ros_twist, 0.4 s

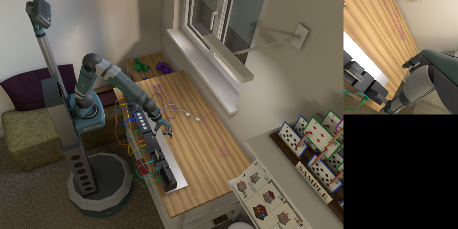R 412 -390 1091, -29 -36 -89, 96 -12 -26, 71, tips 15 -12 123, 15 106 124, 6 43 74. Base. Camera 43 -1250 2351, 29 59 -75, 92 -40 4

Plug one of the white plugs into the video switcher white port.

twist: {linear: {x: 0.001, y: 0.003, z: 0.000}, angular: {x: 0.00, y: 0.00, z: 0.00}}
gripper: {position: 0.071}
thumb: {thumb_x: 0.000, thumb_y: 0.000, thumb_z: 0.000}
index: {index_x: 0.000, index_y: 0.000, index_z: 0.000}
middle: {middle_x: 0.000, middle_y: 0.000, middle_z: 0.000}
cmd_vel: {linear: {x: 0.000, y: 0.000}, angular: {z: 0.505}}
